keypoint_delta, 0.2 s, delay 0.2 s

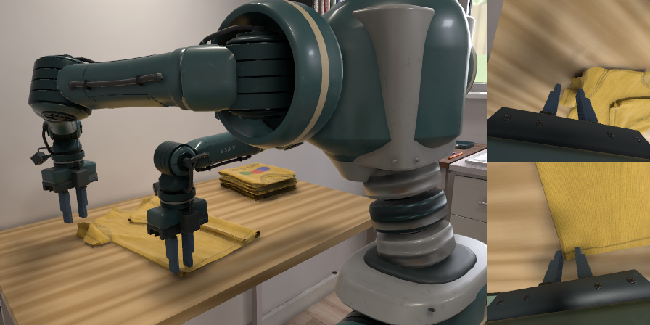R -131 363 682, -1 100 0, 67 1 74, 23. L -403 321 846, -1 100 0, 50 0 87, 29. Base. Camera 1186, -1 23 97, 100 2 0

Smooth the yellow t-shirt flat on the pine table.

R500501500 L520509489503500497496500502
